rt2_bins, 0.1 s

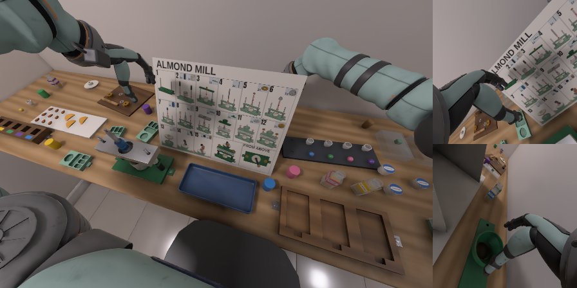R 654 -10 87, 0 1 -100, 41 91 1, 81, tips 12 -11 103, 19 88 105, 5 90 105. L 412 302 257, 0 0 -100, -100 -1 0, 60, tips 13 -3 104, 20 -76 105, 5 -76 105. Base. Head 17 46. Camera 172 25 469, 51 20 -84, 29 -96 -6

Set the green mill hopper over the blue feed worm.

0 128 128 121 128 128 128 0 128 128 128 128 128 128 128 128 128 128 128 128 128 128 128 65 128 128 128 128 128 128 128 128 128 128 128 128 128 128
